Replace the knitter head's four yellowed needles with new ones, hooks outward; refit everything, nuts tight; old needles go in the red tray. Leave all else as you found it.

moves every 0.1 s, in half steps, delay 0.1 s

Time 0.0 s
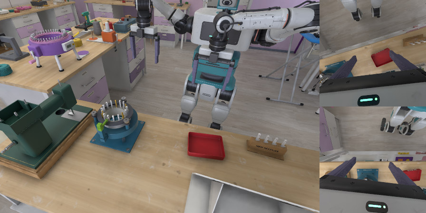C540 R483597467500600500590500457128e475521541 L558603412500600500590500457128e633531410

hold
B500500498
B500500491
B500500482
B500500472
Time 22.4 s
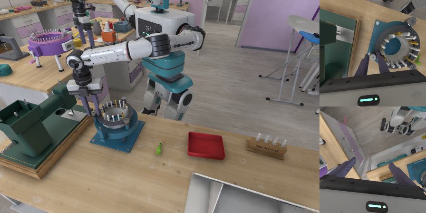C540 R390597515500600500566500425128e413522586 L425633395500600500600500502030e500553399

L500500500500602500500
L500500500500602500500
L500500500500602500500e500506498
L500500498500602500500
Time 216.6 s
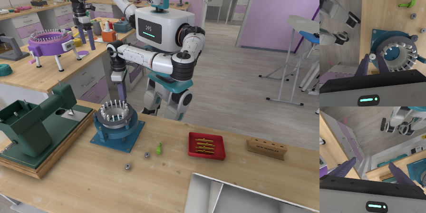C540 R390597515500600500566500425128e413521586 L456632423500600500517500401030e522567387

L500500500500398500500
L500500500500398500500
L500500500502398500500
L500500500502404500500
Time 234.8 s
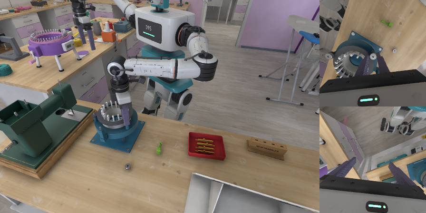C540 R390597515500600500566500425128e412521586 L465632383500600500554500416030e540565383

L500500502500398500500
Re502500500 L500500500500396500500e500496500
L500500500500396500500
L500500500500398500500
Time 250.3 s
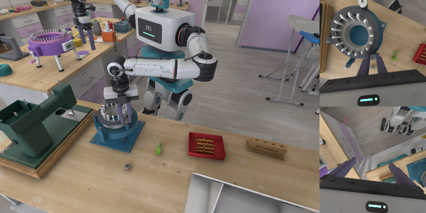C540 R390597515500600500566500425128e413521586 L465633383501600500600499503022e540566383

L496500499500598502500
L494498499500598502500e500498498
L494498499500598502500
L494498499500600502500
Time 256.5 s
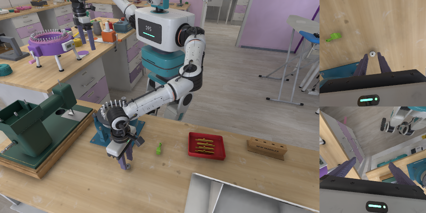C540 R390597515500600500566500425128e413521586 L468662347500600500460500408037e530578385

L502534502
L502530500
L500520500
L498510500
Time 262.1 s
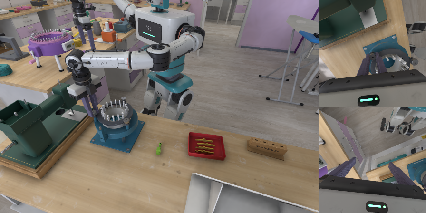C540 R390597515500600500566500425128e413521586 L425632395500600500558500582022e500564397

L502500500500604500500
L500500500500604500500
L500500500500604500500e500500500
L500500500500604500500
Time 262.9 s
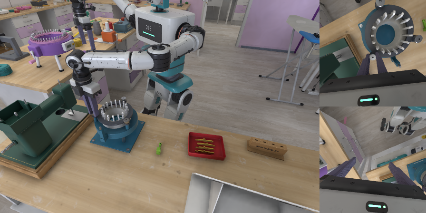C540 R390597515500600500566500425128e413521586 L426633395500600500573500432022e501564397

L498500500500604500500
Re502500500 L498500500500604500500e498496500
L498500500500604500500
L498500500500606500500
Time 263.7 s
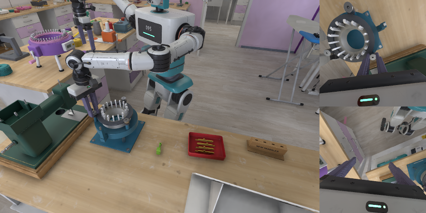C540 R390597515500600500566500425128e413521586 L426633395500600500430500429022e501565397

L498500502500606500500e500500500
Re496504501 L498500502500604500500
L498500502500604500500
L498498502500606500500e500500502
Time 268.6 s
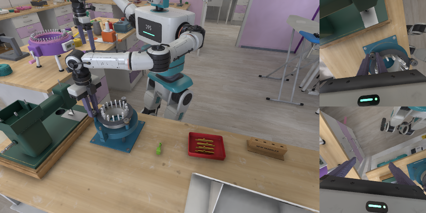C540 R390597515500600500566500425128e412521586 L425633395500600500548500588023e500565397

hold
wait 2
L500500500500544500500
L500500500500588500500
L500500500500602500500
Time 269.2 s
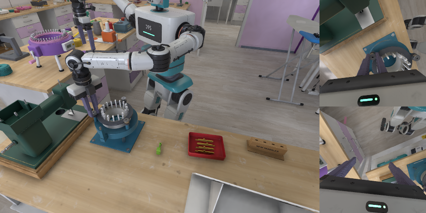C540 R390597515500600500566500425128e412521586 L425633395500600500574500568022e500565397

L500498500500602500500e502494498
L500498500500602500500
L500498500500602500500
L500498500500602500500
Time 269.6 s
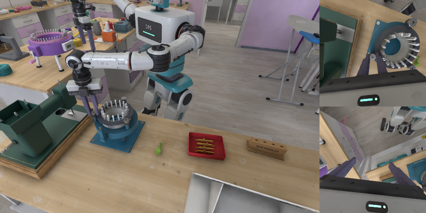C540 R390597515500600500566500425128e412521586 L425633395500600500600500496022e500565397

L500498500500602500500
L500498500500602500500e500494498
L500498500500602500500
L500498500500602500500
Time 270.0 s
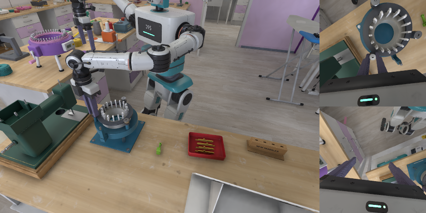C540 R390597515500600500566500425128e412521586 L425633395500600500568500427022e501565397

L500498500500602500500
L500498500500604500500e500494498
L500498500500604500500
L500498500500602500500
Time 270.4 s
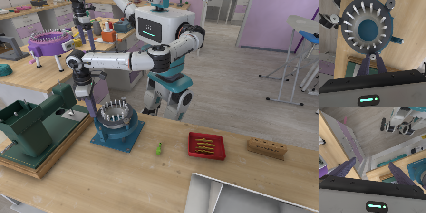C540 R390597515500600500566500425128e412521586 L425633395500600500496500400022e501565397

L500498500500602500500
L500498500500602500500
L500498500500602500500e500496500
L500498500500602500500
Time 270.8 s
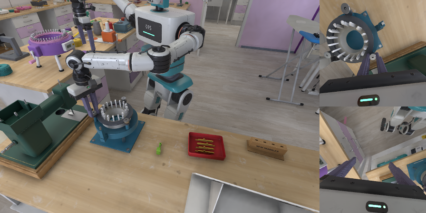C540 R390597515500600500566500425128e412520586 L425633395500600500427500432022e501565397

L500498502500602500500
L500498502500602500500
Re502500500 L500498502500604500500e498494500
L500498502500604500500
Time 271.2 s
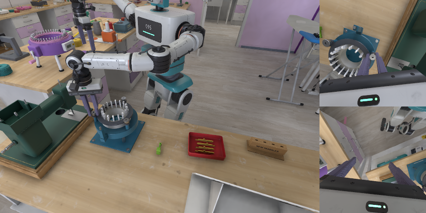C540 R390597515500600500566500425128e412520586 L425633395500600500400500504022e501565397

L500498502500602500500
L500498502500602500500
L500498502500602500500e498494498
L500498500500602500500
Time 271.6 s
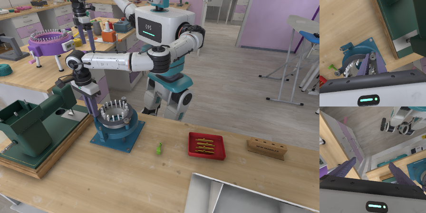C540 R390597515500600500566500425128e412520586 L425633395500600500425500566022e501565397

L500498500500596500510
L500498500500560500508
hold
L500498500500502500500
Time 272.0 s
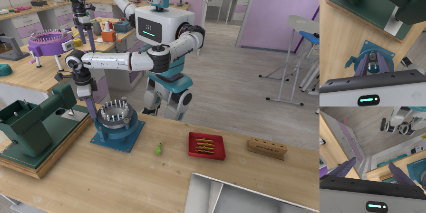C540 R390597515500600500566500425128e412520586 L425633395500600500472500596032e500565397

L500500500500492500500
L500500500500456500500
L500500500500418500500
L500500500500400500500e500494498
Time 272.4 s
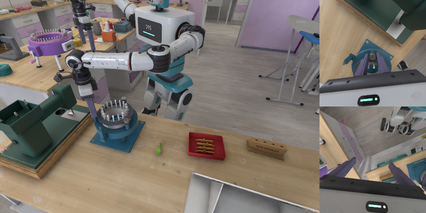C540 R390597515500600500566500425128e412520586 L425632395500600500443500582030e500565397

L502502500500398500500
L500500500500398500500
L500500500500398500500
L500500500500398500500e498496498
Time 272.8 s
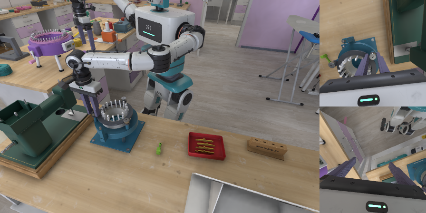C540 R390597515500600500566500425128e412520586 L425632395500600500402500518030e501565397

L500500500500398500500
L500500500500398500500
L502502500500398500500
L500500500500396500500e498496498
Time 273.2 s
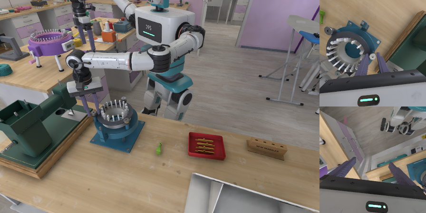C540 R390597515500600500566500425128e412520586 L425633395500600500418499443030e501565397

L500498500502396500500
L500498500502398500500
L500502500500398500500
L500502500500398500500e498498500
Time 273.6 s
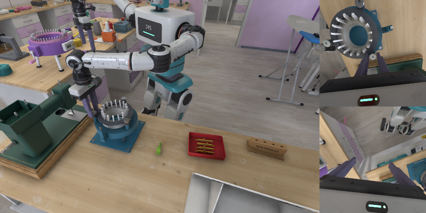C540 R390597515500600500566500425128e412520586 L425633395500600500483500401030e501565397

Re498502500 L500500500500398500500
L500500500500398500500e498498500
L500500502502398500500
L498496500500398500500
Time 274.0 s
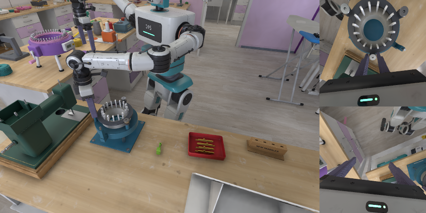C540 R390597515500600500566500425128e412520586 L425632395500600500557500418030e501565397

Re502500500 L502502500500398500500e498498500
L500502500500398500500
L500500498500398500500
L500500500500398500500
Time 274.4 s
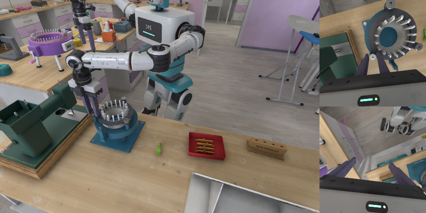C540 R390597515500600500566500425128e412520586 L425633395500600500598500482030e500565397

L500500500500404500500e502494498
L500500500500440500500
L500498500
hold
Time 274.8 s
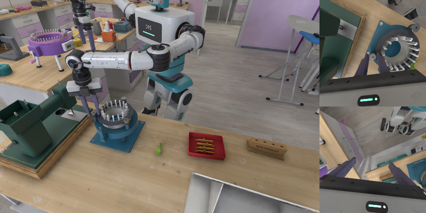C540 R390597515500600500566500425128e412520586 L425633395500600499596500528030e500564397

L500500500500500502470
hold
hold
hold
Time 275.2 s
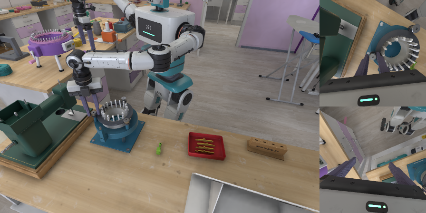C540 R390597515500600500566500425128e412520586 L425633395499600500596501528030e501564397

hold
hold
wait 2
L500500500500544498500
L500500500500588498500
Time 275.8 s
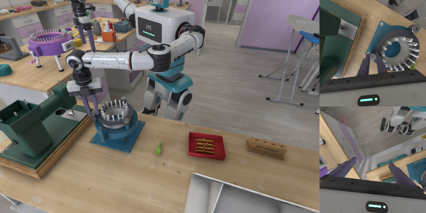C540 R390597515500600500566500425128e412520586 L425633395500600500597500524022e501565397

L500500500500602500500
L500500500500602500500
L500500500500602498500e496494501
L500500500500602498500
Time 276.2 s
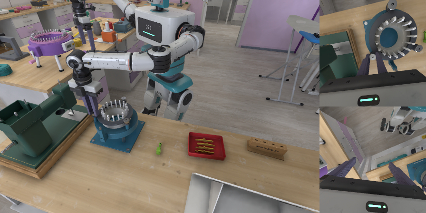C540 R390597515500600500566500425128e412520586 L425633395500600500586500449022e501565397

L500500500500602500500
L500500500500602500500
L500500500500602500500e498498500
L498500500500604500500
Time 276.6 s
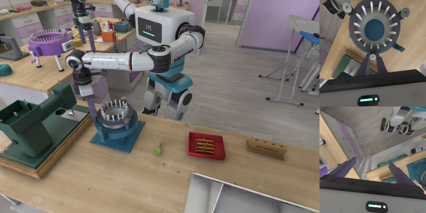C540 R390597515500600500566500425128e412520586 L425633395500600500525500403022e501565397

L498500500500604500500
L498500500500602500500e500496500
L500500500500602500500
L500500500500602500500
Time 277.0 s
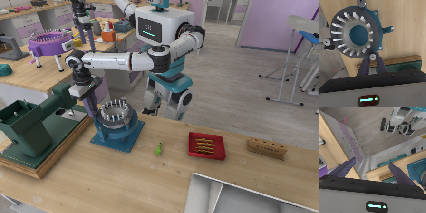C540 R390597515500600500566500425128e412520586 L425633395500600500458500409022e501565397

L500500502500602500500
L498500502500602500500e500496500
L498500502500604500500
L500500502500604500500
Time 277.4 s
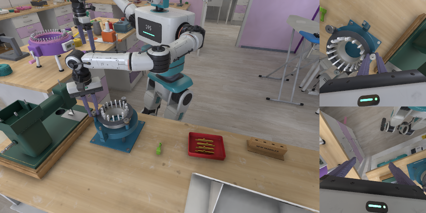C540 R390597515500600500566500425128e412521586 L425633395500600500403500475022e500565397

L500500502500602500500
L500500502500602500500e502494498
L500498502500602500500
L500498502500602500500
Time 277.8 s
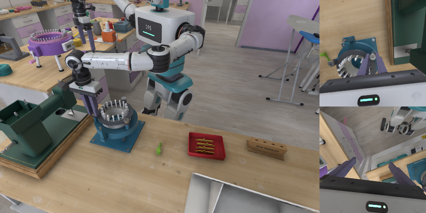C540 R390597515500600500566500425128e412520586 L425633395500600500414500550022e500565397

L500498502500604500500
L500498502500596500510
L500498502500560500508
hold
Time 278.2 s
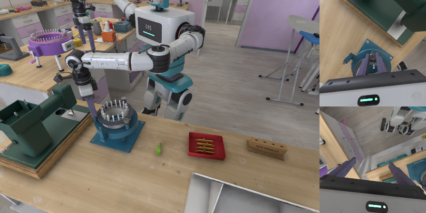C540 R390597515500600500566500425128e412520586 L425633395500600500468500595022e500565397

hold
hold
hold
L500502498500492500500
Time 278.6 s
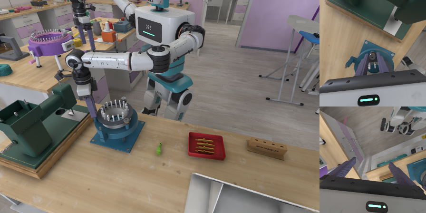C540 R390597515500600500566500425128e412520586 L425632395500600500472500596030e500565397

L500500498500456500500e502492498
L500500500500418500500
L500500500500402500500
L500502500500398500500
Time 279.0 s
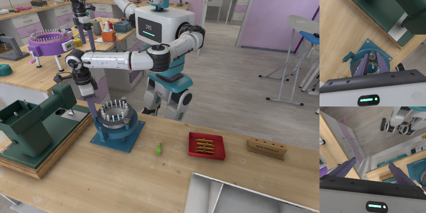C540 R390597515500600500566500425128e412520586 L425632395500600500443500582030e500565397

L500500498500396500500e502496498
L500498500500398500500
L500498500500398500500
L500502502500398500500
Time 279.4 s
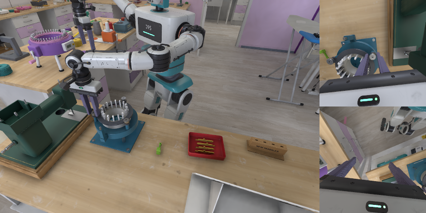C540 R390597515500600500566500425128e412520586 L425632395500600500402500517030e500565397

L500502500500398500500e502496498
L500500500500398500500
L500498500500398500500
L502500500500398500500
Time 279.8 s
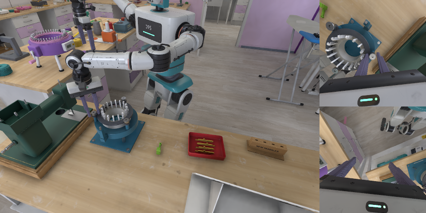C540 R390597515500600500566500425128e412520586 L425633395500600500424500435030e501565397

L502500498500396500500
L500500500500396500500e498498500
L498500500500398500500
L498500500500398500500
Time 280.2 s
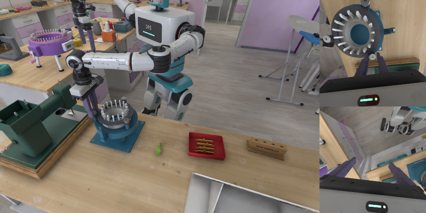C540 R390597515500600500566500425128e412520586 L426633395500600500483500401030e501565397

L500500500502398500500e500498500
L500500500502398500500
L500500500500398500500
L500500502500398500500e502496498
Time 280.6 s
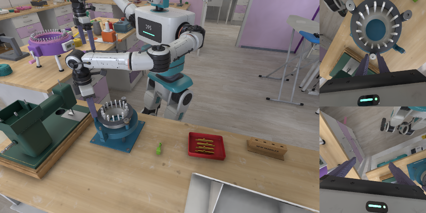C540 R390597515500600500566500425128e412520586 L425632395500600500557500418030e500565397

L502500500500398500500
L500500498500398500500
L500500500500398500500
L500500500500404500500e500496498
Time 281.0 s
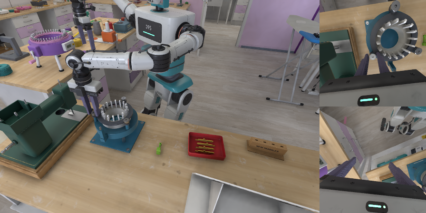C540 R390597515500600500566500425128e412520586 L425633395500600500600500492030e500565397

L500500500500440500500
hold
hold
L500500502500500500470
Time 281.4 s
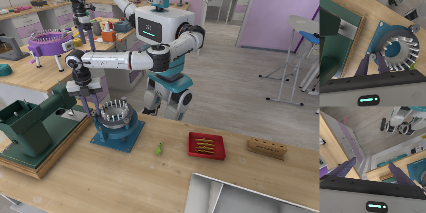C540 R390597515500600500566500425128e412520586 L425632395500600500596500528030e500564397

hold
hold
hold
hold
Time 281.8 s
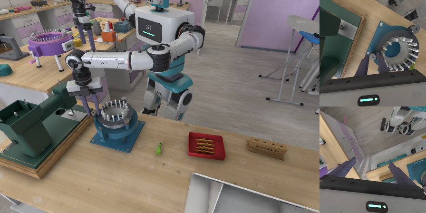C540 R390597515500600500566500425128e412520586 L425632395500600500596500528023e500564397

hold
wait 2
L500500498500542500500
L500500498500584500500
L500500498500596500500
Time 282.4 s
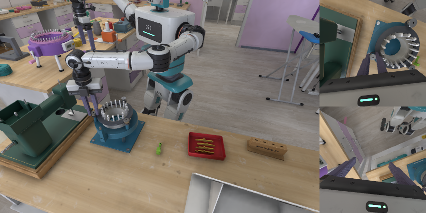C540 R390597515500600500566500425128e412520586 L425632395500600500600500497022e500565397

L500500498500598500500
L500500498500598500500e500494498
L500500498500598500500
L498500498500598500500
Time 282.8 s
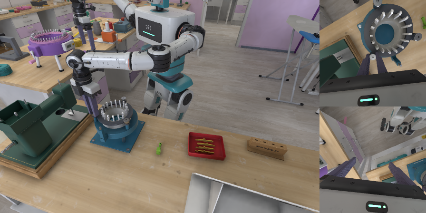C540 R390597515500600500566500425128e412520586 L426633395500600500571500430022e501565397

L498500500500598500500
L498500500500598500500
L498500500500598500500e498496500
L498500500500596500500
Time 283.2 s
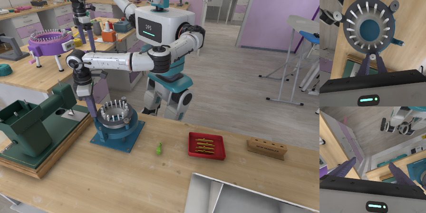C540 R390597515500600500566500425128e412520586 L426633395500600500504500400022e501565397

L498500500500596500500
L498500500500598500500
L498500500500598500500e496496501
L498500502500598500500
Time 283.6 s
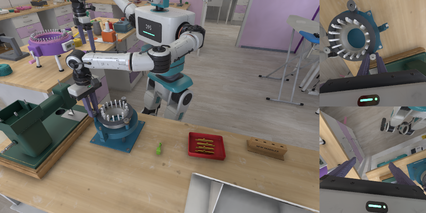C540 R390597515500600500566500425128e412520586 L426633395500600500436500423022e501565397

L498500502500598500500
L498500502500598500500
L498500502500596500500e498496500
L498500502500580500500
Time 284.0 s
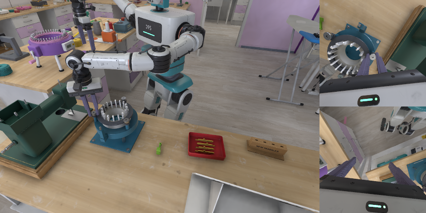C540 R390597515500600500566500425128e412520586 L425633394500600500401500487022e501565397

L498500502500564500500
L500500502500558500500
L500500502500558500500
L500500502500558500500
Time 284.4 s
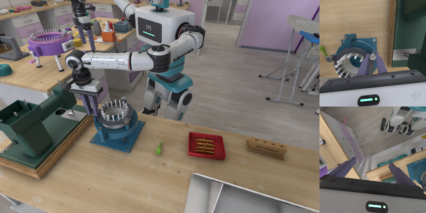C540 R390597515500600500566500425128e412521586 L425633395500600500403500526023e500565397

L500500502500554500500
L500500500500534500500
L500500500500514500500
hold
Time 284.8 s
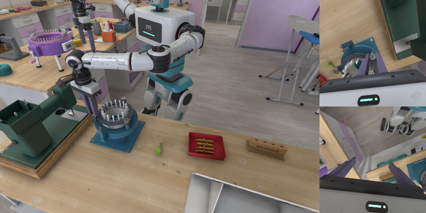C540 R390597515500600500566500425128e412520586 L425633395500600500415500553024e500566397

hold
L500500500500502500510
L500500500500502500507
hold
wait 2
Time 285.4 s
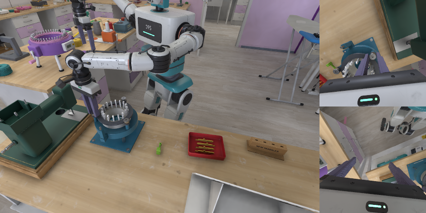C540 R390597515500600500566500425128e412520586 L425633395500600500416500554031e500566397

hold
hold
hold
L500488500
Re500500502 L500474500e500480500
